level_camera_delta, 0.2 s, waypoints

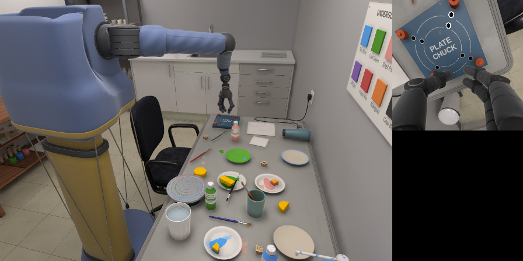R 208 807 1783, 4 100 -5, -72 7 70, 24, tips 0 -24 177, 15 23 178, -15 23 178. Base. Camera 1605, -2 48 88, 100 4 0

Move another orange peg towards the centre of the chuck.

R459506513503500504501t500500500i500501500m500500500 B500500500
